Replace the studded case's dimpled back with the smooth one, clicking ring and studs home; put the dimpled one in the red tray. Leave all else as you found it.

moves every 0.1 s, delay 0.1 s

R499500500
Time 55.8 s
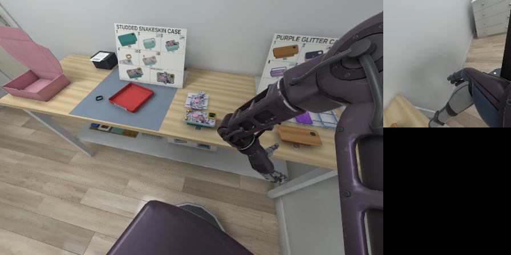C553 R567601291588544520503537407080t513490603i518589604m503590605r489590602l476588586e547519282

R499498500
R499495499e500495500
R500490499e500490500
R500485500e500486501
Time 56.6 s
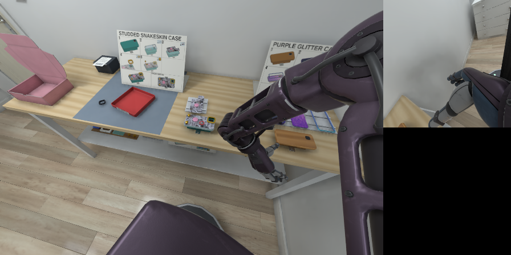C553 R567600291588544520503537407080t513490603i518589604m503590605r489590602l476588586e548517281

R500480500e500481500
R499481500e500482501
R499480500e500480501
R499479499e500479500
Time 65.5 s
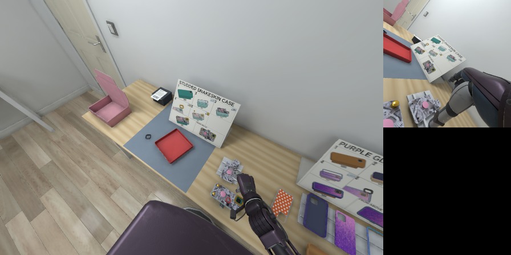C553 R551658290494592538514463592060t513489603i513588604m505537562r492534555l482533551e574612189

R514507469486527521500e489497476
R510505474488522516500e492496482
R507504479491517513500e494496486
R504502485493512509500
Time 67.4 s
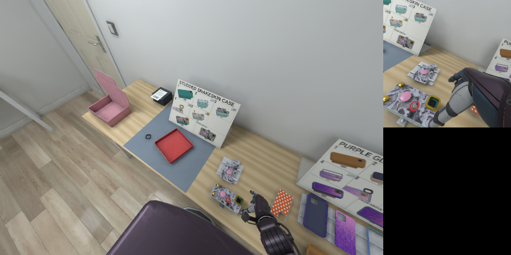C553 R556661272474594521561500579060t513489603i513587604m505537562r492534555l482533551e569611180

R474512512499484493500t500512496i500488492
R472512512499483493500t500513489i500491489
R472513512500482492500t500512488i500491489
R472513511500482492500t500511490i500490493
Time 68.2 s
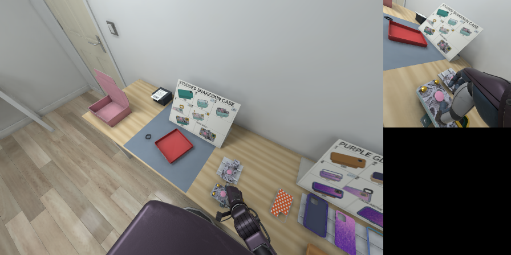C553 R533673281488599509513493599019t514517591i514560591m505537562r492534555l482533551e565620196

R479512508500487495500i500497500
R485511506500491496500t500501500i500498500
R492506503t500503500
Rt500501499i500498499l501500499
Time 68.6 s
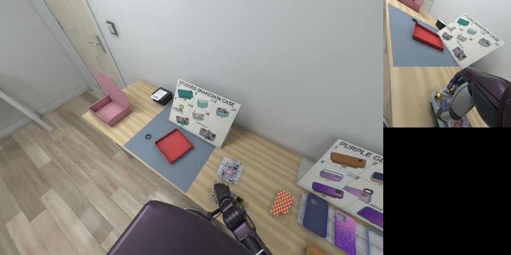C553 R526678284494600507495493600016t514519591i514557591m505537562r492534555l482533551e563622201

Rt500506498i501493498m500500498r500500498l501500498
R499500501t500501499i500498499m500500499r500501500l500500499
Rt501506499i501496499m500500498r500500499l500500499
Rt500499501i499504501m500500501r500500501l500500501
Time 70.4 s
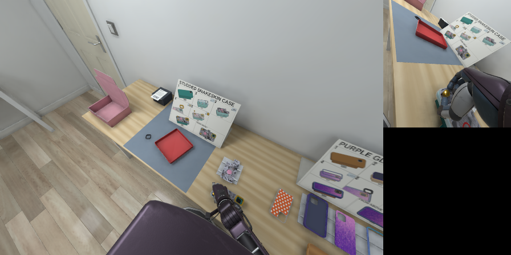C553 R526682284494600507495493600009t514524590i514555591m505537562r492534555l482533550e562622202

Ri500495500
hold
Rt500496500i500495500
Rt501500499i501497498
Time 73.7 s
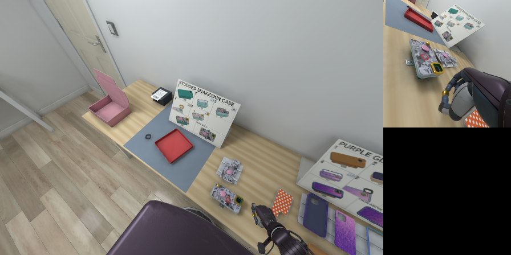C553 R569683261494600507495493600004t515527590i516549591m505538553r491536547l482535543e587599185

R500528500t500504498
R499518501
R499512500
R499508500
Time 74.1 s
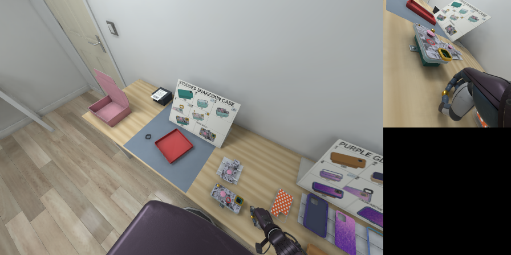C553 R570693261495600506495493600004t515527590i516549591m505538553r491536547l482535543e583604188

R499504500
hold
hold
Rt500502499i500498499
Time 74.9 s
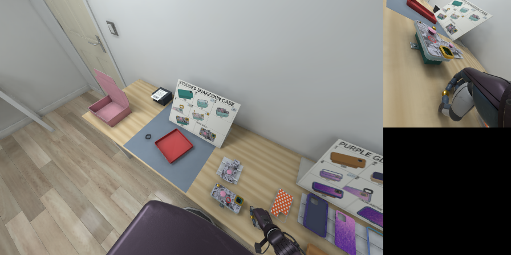C553 R569693261495600506495494600007t514525589i515551591m505538553r491536547l482535543e583605188

R499474501t500495501i499507500m500500505r500497503l501498504
R496465504500501500500t500499500i499504500m500500505r500498505l500499503
R490463509500503500500t500501500m500500505r500499503l501498505e509486493
R478475518500508500500m500500504r500500502l500500503
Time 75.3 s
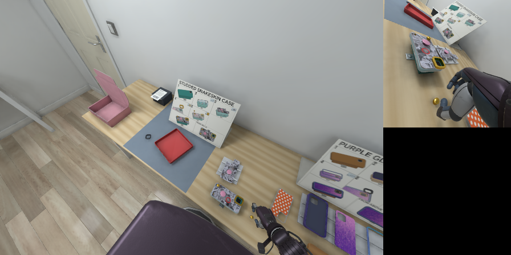C553 R568680262495600506497494600013t514521590i514557591m505537558r492534551l482534546e587599185

R467489528500513500500m500499504r500500502
R461497533500516500500l500500501
R460499534500517500500r500500502l501499502
R460500533500517500500r500500502
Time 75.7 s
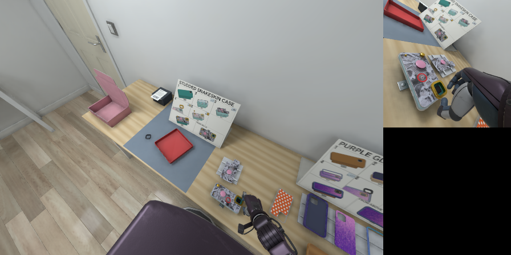C553 R553677275496600507519494598012t514522590i514557591m505536562r492534553l482533549e572613189

R460500534500517499500l500500501e448534525
R462500533500516499500r500500502e449527528
R464501531501515500500e451521528
R471503523500512500500
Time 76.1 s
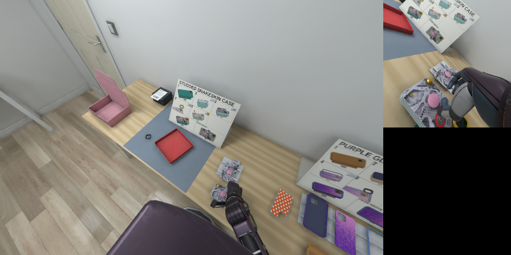C553 R537677289498600508542493590012t514522590i514557591m505536562r492534555l482533550e551626201

R481504515500507499500
R491503508500503499500
R497501503500501500500
hold
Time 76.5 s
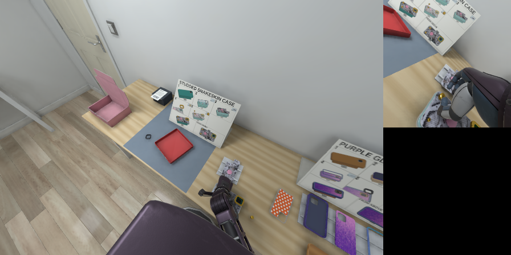C553 R532678293499600508548493587012t514522590i514557591m505536562r492534556l482533550e543628205

hold
hold
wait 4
R500505500
R500510500
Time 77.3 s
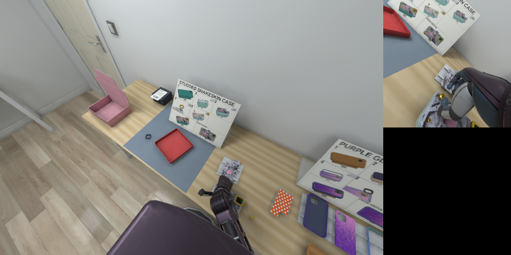C553 R532678293499600508548493587012t514522590i514557591m505536562r492534556l482533550e543628205

R499511500
R499509500501501500500
R500506500
R500502501500500500500
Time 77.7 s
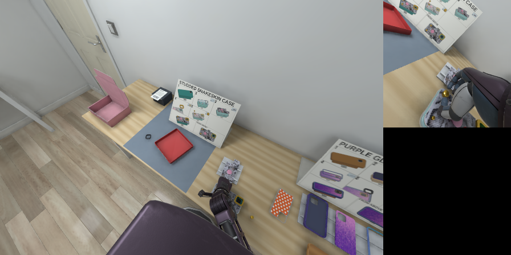C553 R532682293499600509549493587012t514522590i514557591m505536562r492534556l482533550e542628205

hold
R500501501
Rt501504501i501495500
hold
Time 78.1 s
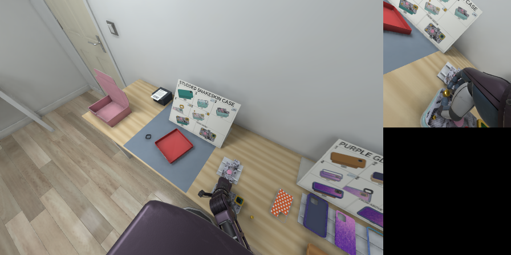C553 R532682293499600509549493587011t514523590i514556591m505536562r492534556l482533550e542628205

hold
Rt500503500i500495500
Ri500495500
Ri500499500
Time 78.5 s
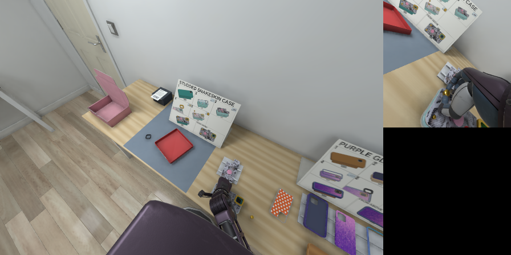C553 R532682293499600509549493587004t515527590i515551592m505536562r492534556l482533550e542628205

Rt500499500i500499499
Rt500503498i501494497m500500499r500500499l501500499
Rt501509496i502488494m500500497r500500497l501500498
Rt502514493i503485491
Rm500500497l500500498
Rt502515493i503485491m500500497r500500498l500500498
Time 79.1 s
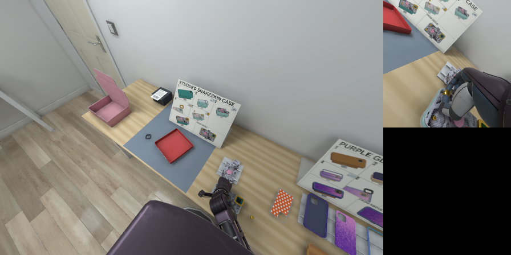C553 R532683293499600509549493587003t515527589i516549591m506536559r492534553l482533548e542628205

Rt501510495i502489494r500500498
R499498500t501506498i501492497m500500497r500500498l501500498
R499496501t501507497i501491496r500500498
R499492501m500500497r500500498l500500498
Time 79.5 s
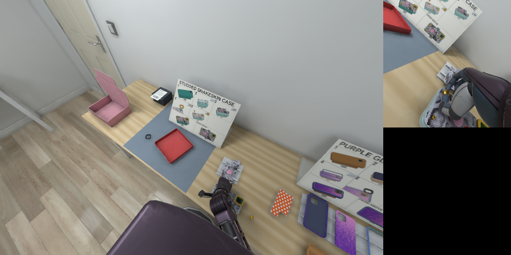C553 R532682293499600508549493587003t515528590i516549592m506536556r492533551l483533546e542628205

R499489500t500509496i501490494r500500498
Rt501510495m500501498r500501498l500500498
Rl500501499
R500500501t500506497i501493496m500501499r500501499l500501499
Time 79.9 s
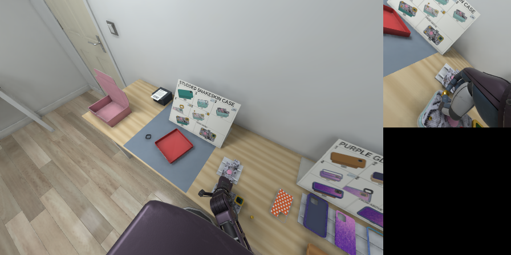C553 R532679293499600509549493587003t515527590i515549592m506537553r492534548l482534544e543628205

Rr500501499
Rl500501499
R499500501
hold
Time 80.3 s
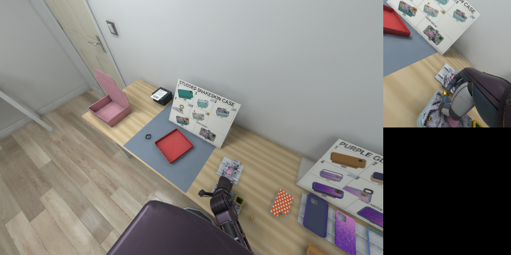C553 R532679293499600509549493587003t515527590i515549592m506538553r492535547l482535543e543628205

Rr499501499
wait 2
R509495501t500505498i501495497r500501500
R520490501t500504499
R535492502t500503499i501496498
R547497502i501497498m500500501r500500501l500500501e535492499
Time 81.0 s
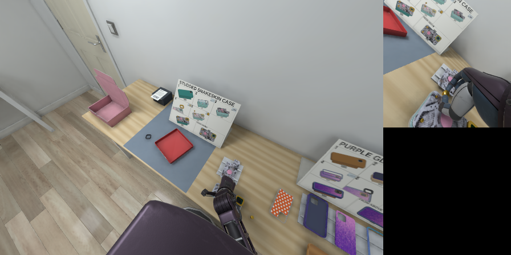C553 R538677293499600509549493587004t515527590i515549592m506538553r491536547l482535543e549626204

R552500502t500503499m500500502e539489500
R552502502i500498499r500499502l501499502
R548509503t500502499m500500502
R540518502r500499502
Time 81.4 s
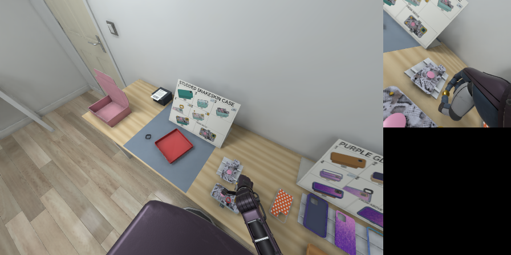C553 R560677294499600509549493587004t515527590i515549592m506537555r492536549l482535544e563622204

R524528501m500499502l500500501
R507532501t501504499i501496499
R499527500500500500500i501495498m500500501
R498517500t501505498m500501499r500500499l500500499
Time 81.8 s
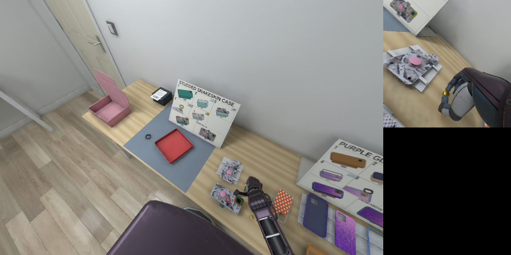C553 R569689294499600509549493587003t515527590i515549592m506537556r492535550l482534545e562622207

R499512500t500505498m500501498
R500508500r500501498
R499504500
Rm500500499
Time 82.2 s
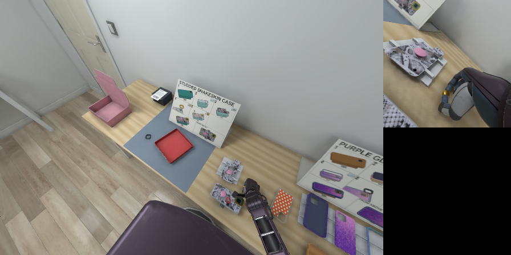C553 R569694294499600509549493587003t515527590i515549592m506538555r492535549l482534544e561623209

hold
Ri501494497m500500499r500500499l500501499
Rt501504499i501495498
Rt500501500i500498500l501500500
R499500500t500499500i500501500m500500501r500500501l500499501
Rt500496500i500503500r500500501
R500497500t500495500i500505500
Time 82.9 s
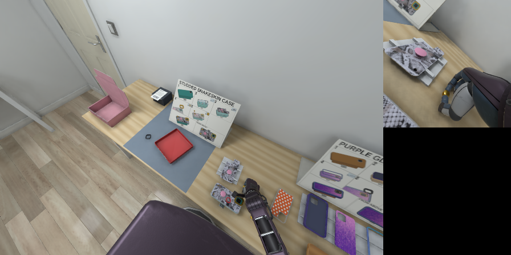C553 R569694294499600509549493587005t515526590i515550592m506538554r492536548l481534544e561623208

R500484500t499485501i498519499m500499504r500499502l501499502
R498470499t498485502i497519499m500500505r500498503l501498503
R491463491500501502500t498488501i498514499m500500505r500499502l501499504e512493482
R484464481500503504500m500500504r500500502e507493475
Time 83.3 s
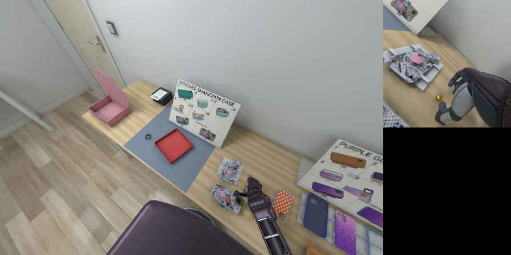C553 R568683292498600509549493587030t513511592i513569592m506537559r492534551l482532547e565621203

R475478470500505505500t499499499m500499503r500500502l500500502e496496468
R470492464499506506500
R473501468499505505500r500500502l500500501
R481505478500504504500r500500502l500500501
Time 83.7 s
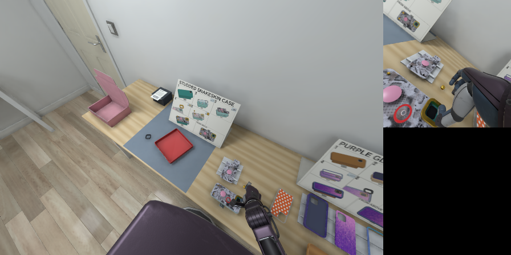C553 R557677279491599509556498583031t512510591i513569591m506536562r492534553l482532549e561620191

R490504490
hold
Rr500500501
hold
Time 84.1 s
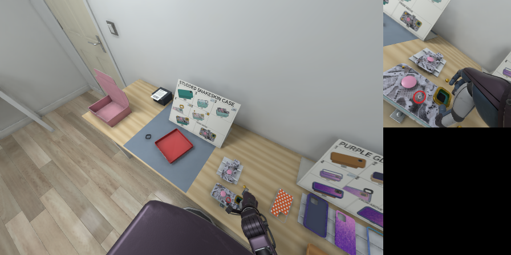C553 R554678276489599509558499582031t512510591i513569591m506536562r492534555l482532550e558620188

hold
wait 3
R500505501499500500500
R500509501
R499510501
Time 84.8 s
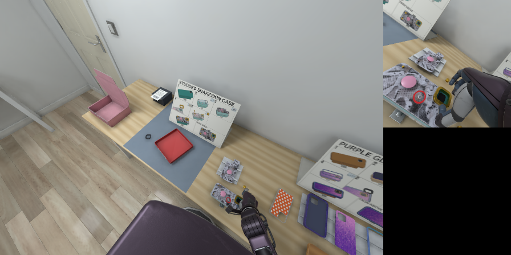C553 R554679276489599508558499582031t512510591i513569591m506536562r492534555l482532550e558620189

R499509501
R500506501
hold
hold
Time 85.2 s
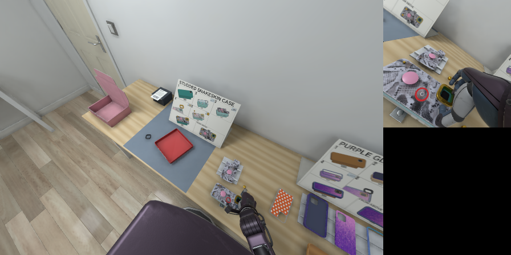C553 R554682276489599509558499582031t512510591i513569591m506536562r492534555l482532550e558621189

Rt501503500i501495500
Rt501505500i500495500
hold
Rt500506500i500495500
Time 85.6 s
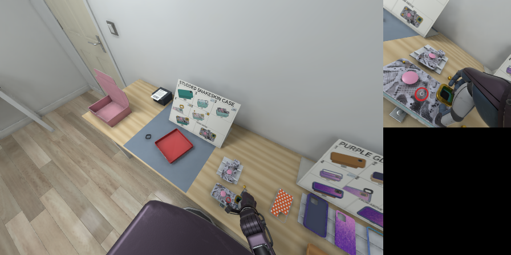C553 R554682276489599508558500582026t513512591i513565591m506536562r492534555l482532550e558621189

Ri500495500
Ri500495500
Rt500499500i500499500
Rt500504499i501494498m500500499r500500499
R499501500t501511497i502488495m500500498r500500497l501501498
Rt501516496i503484493m500500497
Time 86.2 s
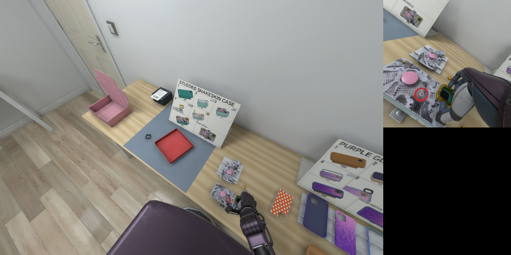C553 R554682276489599508558499582021t513515590i514561591m506536561r492534555l482532550e557621189

Ri503485494m500500497
Rt501517495i503483493m500500497r500500498l500500498
Rm500500497r500500498
R499498501r500500498l500500498
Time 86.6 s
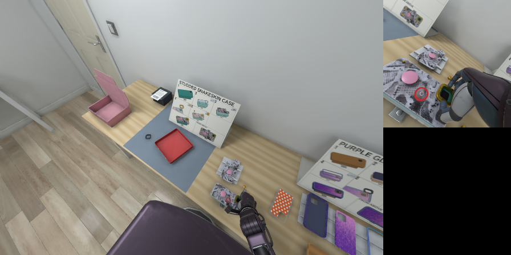C553 R554682276489599508558500582020t514516590i514561591m506536558r492534552l482533547e557621189

R499496501m500500497r500500498l500501498
R499492501
R499489500m500500498r500500498l500501498
R500494500
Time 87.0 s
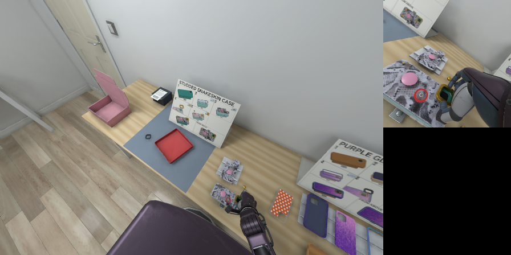C553 R554680276489599509558499582020t513516591i514561592m506536555r492534550l482534545e558620188

R500498501m500501499r500501498l500501498
hold
hold
hold
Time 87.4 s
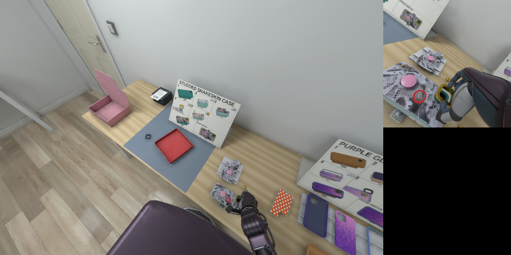C553 R554679276489599508558499582021t513516591i514561592m506537554r492535547l482535543e558620188

Rt502517494m500501499r499501499
hold
hold
R507495503t501514496i502485494
R516490505t501512496i502487495
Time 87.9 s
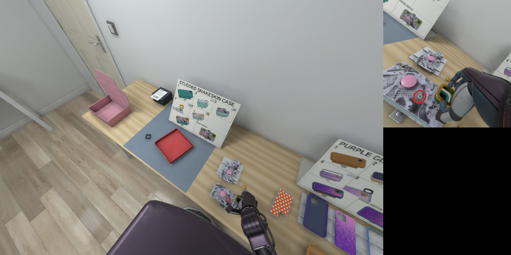C553 R556678277489599509558499582021t514516591i514561592m506538553r491536547l482535543e559620189

R529492508t501511496i502488495
R540499510t501510497i502489496
R538512510
R530523508t500509497i502490496
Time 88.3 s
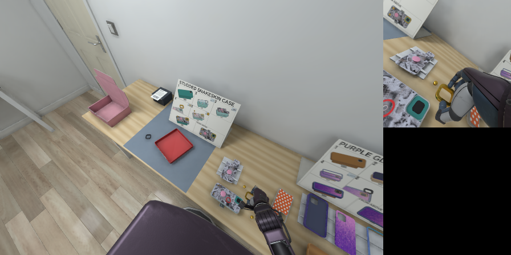C553 R570678280489599508558500582021t514516591i514561592m506538553r491536547l482535543e568617192

R516528504
R504527501i501491497e497504509
R499520500t500508497
R499514500
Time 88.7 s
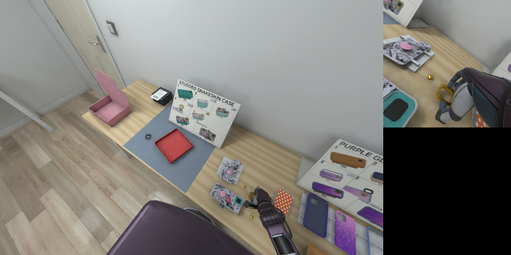C553 R574689281489599508557499582021t514516591i514561592m506538553r491536547l482535543e567618196

R499509500
R499507501
hold
R499501500
